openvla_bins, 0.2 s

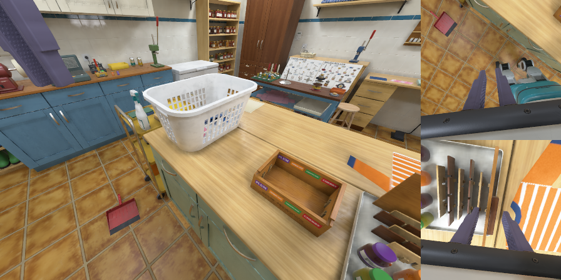R 696 159 359, 1 78 62, 73 -43 53, 50. L -234 -94 206, 0 78 62, 100 4 -5, 20. Base. Head 4 39. Camera 519, 0 -78 -62

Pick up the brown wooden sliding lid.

128 135 133 128 128 128 100 128 128 128 128 128 128 41 128 128 128 128 128
